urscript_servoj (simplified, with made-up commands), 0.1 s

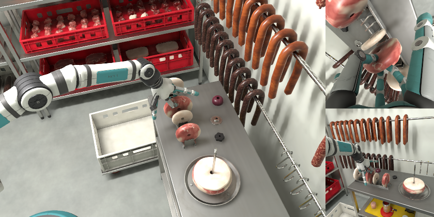R joints 7 70 41 -12 44 -65, 897 -131 131, 41 -19 -89, 42 91 0, 22, tips 0 -19 145, 108 -35 134, 10 16 144, -9 16 145, -107 -35 134. Torso joints 798. Base. Camera 350 -848 1163, 36 53 -77, 78 -62 -6
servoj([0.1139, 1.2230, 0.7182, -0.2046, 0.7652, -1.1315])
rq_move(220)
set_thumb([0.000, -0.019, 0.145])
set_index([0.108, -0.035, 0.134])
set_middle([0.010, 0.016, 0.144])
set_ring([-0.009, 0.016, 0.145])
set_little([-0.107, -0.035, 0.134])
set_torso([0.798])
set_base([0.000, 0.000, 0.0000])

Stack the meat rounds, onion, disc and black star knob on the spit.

servoj([0.1083, 1.1731, 0.7280, -0.2251, 0.8042, -1.1261])
rq_move(245)
set_thumb([0.000, 0.003, 0.131])
set_index([0.102, -0.033, 0.139])
set_middle([0.001, 0.000, 0.134])
set_ring([0.000, -0.002, 0.134])
set_little([-0.101, -0.033, 0.139])
set_base([0.000, 0.000, -0.0003])
